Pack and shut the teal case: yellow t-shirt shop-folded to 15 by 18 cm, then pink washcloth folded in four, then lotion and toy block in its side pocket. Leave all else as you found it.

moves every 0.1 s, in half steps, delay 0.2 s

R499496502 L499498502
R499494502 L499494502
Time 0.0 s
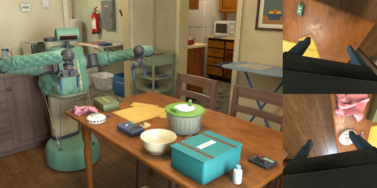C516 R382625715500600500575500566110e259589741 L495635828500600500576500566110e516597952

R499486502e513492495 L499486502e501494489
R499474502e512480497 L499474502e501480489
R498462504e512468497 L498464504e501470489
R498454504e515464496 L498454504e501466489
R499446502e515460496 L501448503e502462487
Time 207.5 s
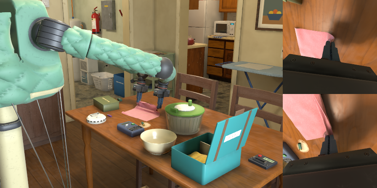C516 R531667728484598488577520561002e521572615 L494668766484598488577520561003e387561785

R527526522503500497500 L524520521503500497500
R530522522503500495500 L526518520505500496500
R528516520503500495500 L524512521505500496500
R526512517503500495500 L521508518505500496500
R520506514 L517506514
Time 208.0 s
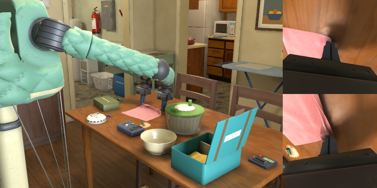C516 R538674734487599490577516561002e517575622 L501674771486599490577517561003e393564780

R514502509502500496500 L511502509503500497500
R507500505 L504498505
hold
L497496500
hold
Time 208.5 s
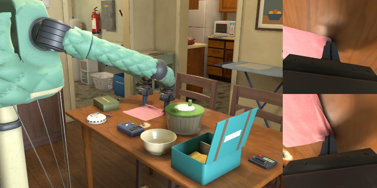C516 R542676736489599491578514562002e515575626 L504676774488599492577514562003e395566778

R499494496
R496490493 L495492497
R494484490502500499500 L490484495502500499500
R488478486503500497500 L485476492503500495500e498494504
R484472482503500495500 L481474490503500495500e495492507
R482470479503500495500 L479472489505500496500e492492507
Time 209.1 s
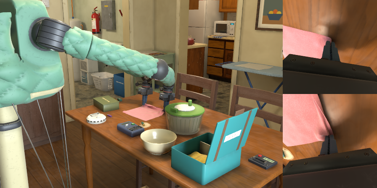C516 R540674735490599493578512562002e517574622 L503674773490599492578513562003e393563781

R482472479503500495500 L479474489505500496500e490494506
R483474480503500495500 L479474489505500496500
R483474480505500493500 L478476487506500495500
R482474479505500493500 L475476487505498493500
R482474476505500493500 L474476486506500492500
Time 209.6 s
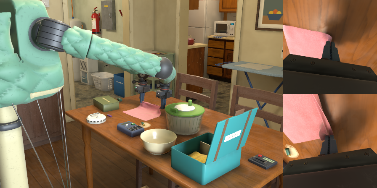C516 R535667731495600497578506562002e522570612 L499668770495600496578506562003e386558786

R480474475503502492500 L474474486508500493500
R480476475505502490500 L474476483508500493500
R480480475505500490500 L473480484506500495500
R480482475505500490500 L473486484508500493500e490494506
R480488475505500490500 L474490486508500493500e491494505
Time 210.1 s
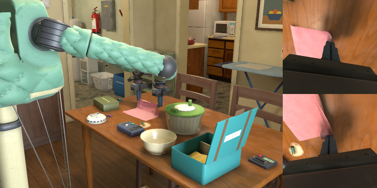C516 R531662726501600502578498562002e525568605 L493663765501600501578498562003e380554790

R480494475505500490500 L474494483508500491500e493500504
R478500474505502490500 L473500484508500491500
R476504473506502489500 L471504482508500491500
R476506473508500488500 L471506482509500492500
R478508472508500488500 L471508482511498491500
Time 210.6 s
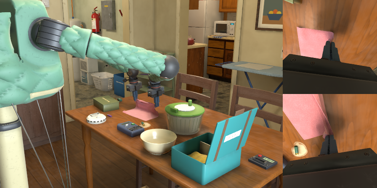C516 R524661720510599508578487562002e527567595 L487662760510599507578487562003e373552794

R479510473506502489500 L474510483511498491500
R480512475506502489500e498510491 L476512484508500491500
R480512475506500489500 L474512486508500491500
R480514477505500490500 L475512487508500493500
R480516477505502490500 L474514486508500493500
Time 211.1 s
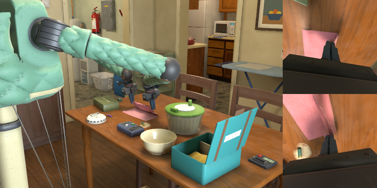C516 R518664715518597516576476561002e527568588 L482665755519597514576476561003e368554795

R483516478505502490500 L477518486508500493500
R482520476505500490500 L477520486508500493500
R483522478505500490500 L477520489508500493500
R483522480503502492500 L478518490508500493500e499518496
R486518483503502492500 L482518492508498493500e502516496
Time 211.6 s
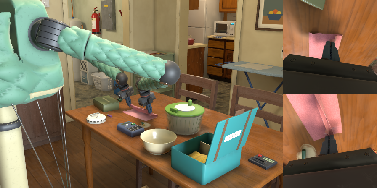C516 R513669710525594521574467559002e526572583 L477669751525595520574468559003e365558795

R491514487 L486514496
R495510488502502496500 L489510496503500497500
hold
hold
hold
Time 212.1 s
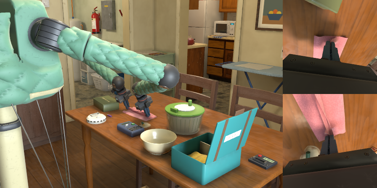C516 R510673708529593524573463558002e526575581 L475673749529593522573463558003e364561795

R502498496499500498500
R503492497 L497494505501498502500
R508484503496500501500 L501484507500498503500
R515472511494502505500 L508474512497498505500
R519460518492502507500 L514464519495500510500
R523458523491500508500 L520462523492500512500
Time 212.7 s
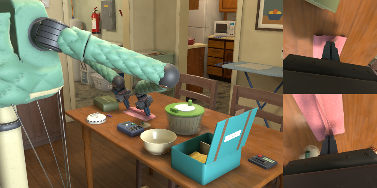C516 R511670709527594522573465558002e526573582 L476671750527594522573465559003e365559795

R525464523489500509500e506474540 L521466521492500512500
R530470525491502511500 L524474521491500511500
R530480525491502511500 L524484521491500511500
R531490526491500511500 L525490523492500512500e536496487
R535494531491500511500 L529494527494500511500e544498483
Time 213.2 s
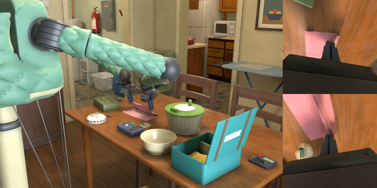C516 R518663716518597515576477560002e528567589 L482664756518597514576478561003e369553795

R536496529491500511500 L532496528492498509500
R538498531491500511500 L532498528491498511500
R536498529492500509500 L529498527492500512500
R533498529492500509500 L528498526494500511500
R534500526491500508500 L527500522492500509500
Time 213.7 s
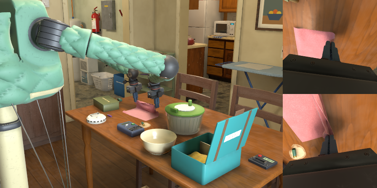C516 R527663724508599507578490562002e526567600 L491664763508600506578490562003e377553792

R534508526491500508500 L527506524492500509500
R530516525492500509500 L525516523492500509500
R528526523492502509500 L524524521492500509500e552530465
R526530520492500507500 L521526518494500508500e551532464
R524530516494500505500 L519524518495500507500
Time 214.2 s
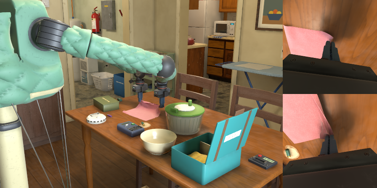C516 R536667732499600500578501562002e523569612 L498668769499600499578501562003e385557787

R519526513495500504500 L513522512497500505500
R512520508497500503500 L508516509498500504500
R508510503497500503500 L504508505498500504500
hold
L497498500
